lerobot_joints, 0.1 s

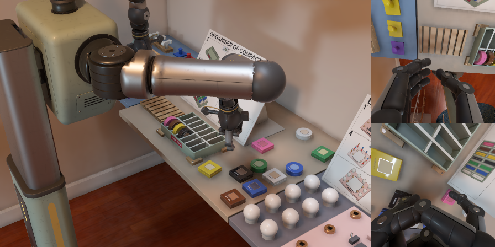R joints 90 43 -110 117 -59 -21 119, 497 -153 86, 26 14 -96, 73 62 28, 59, tips 0 -36 140, 23 -44 48, 0 41 147, -23 -45 45. L joints 116 59 -125 129 -73 2 -113, 405 292 167, 0 0 -100, 1 -100 0, 10, tips 0 15 145, 23 -13 147, 0 -13 147, -23 -13 146. Torso joints 776. Base. Camera -323 -1212 1020, 43 72 -55, 85 -53 -3
{"right_j1.pos": 89.6, "right_j2.pos": 43.5, "right_j3.pos": -110.3, "right_j4.pos": 117.0, "right_j5.pos": -58.7, "right_j6.pos": -21.0, "right_j7.pos": 118.7, "right_grip.pos": 47, "right_thumb_x.pos": 0.0, "right_thumb_y.pos": -36.0, "right_thumb_z.pos": 140.0, "right_index_x.pos": 23.0, "right_index_y.pos": -43.9, "right_index_z.pos": 47.9, "right_middle_x.pos": 0.0, "right_middle_y.pos": 40.7, "right_middle_z.pos": 147.0, "right_ring_x.pos": -23.0, "right_ring_y.pos": -44.8, "right_ring_z.pos": 45.3, "left_j1.pos": 115.7, "left_j2.pos": 59.2, "left_j3.pos": -124.5, "left_j4.pos": 129.0, "left_j5.pos": -72.6, "left_j6.pos": 2.3, "left_j7.pos": -113.3, "left_grip.pos": 8, "left_thumb_x.pos": 0.0, "left_thumb_y.pos": 14.6, "left_thumb_z.pos": 144.8, "left_index_x.pos": 23.0, "left_index_y.pos": -13.1, "left_index_z.pos": 146.7, "left_middle_x.pos": 0.0, "left_middle_y.pos": -13.0, "left_middle_z.pos": 146.9, "left_ring_x.pos": -23.0, "left_ring_y.pos": -12.6, "left_ring_z.pos": 146.4, "t1.pos": 775.5, "forward.pos": 0.0, "left.pos": 0.0, "turn_left.pos": 0.0}

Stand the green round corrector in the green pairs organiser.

{"right_j1.pos": 92.7, "right_j2.pos": 40.9, "right_j3.pos": -115.6, "right_j4.pos": 116.9, "right_j5.pos": -62.6, "right_j6.pos": -29.6, "right_j7.pos": 112.9, "right_grip.pos": 47, "right_thumb_x.pos": 0.0, "right_thumb_y.pos": -35.2, "right_thumb_z.pos": 139.8, "right_index_x.pos": 23.0, "right_index_y.pos": -43.6, "right_index_z.pos": 46.9, "right_middle_x.pos": 0.0, "right_middle_y.pos": 40.5, "right_middle_z.pos": 147.0, "right_ring_x.pos": -23.0, "right_ring_y.pos": -44.5, "right_ring_z.pos": 43.9, "left_j1.pos": 116.0, "left_j2.pos": 59.3, "left_j3.pos": -124.4, "left_j4.pos": 129.1, "left_j5.pos": -72.8, "left_j6.pos": 2.6, "left_j7.pos": -113.2, "left_grip.pos": 8, "left_thumb_x.pos": 0.0, "left_thumb_y.pos": 13.8, "left_thumb_z.pos": 144.5, "left_index_x.pos": 23.0, "left_index_y.pos": -13.0, "left_index_z.pos": 146.8, "left_middle_x.pos": 0.0, "left_middle_y.pos": -12.9, "left_middle_z.pos": 146.9, "left_ring_x.pos": -23.0, "left_ring_y.pos": -12.3, "left_ring_z.pos": 146.3, "t1.pos": 773.2, "forward.pos": 0.0, "left.pos": -0.2, "turn_left.pos": 0.0}
